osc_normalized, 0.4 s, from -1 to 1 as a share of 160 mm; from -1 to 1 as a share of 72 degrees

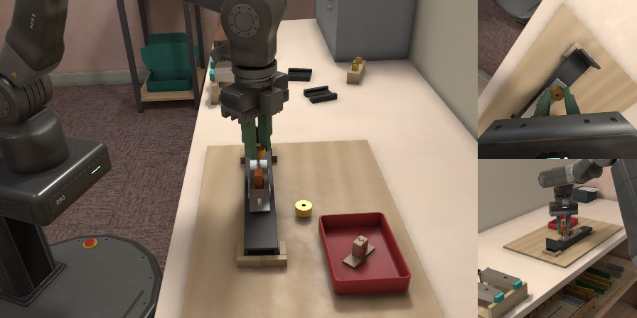R 646 -46 85, 0 0 -100, 39 92 0, 24. Camera 889 -666 482, -35 77 -53, 92 38 -6

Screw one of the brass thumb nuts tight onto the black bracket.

[0.007, -0.003, -0.036, 0.000, 0.000, 0.000, 0.67]
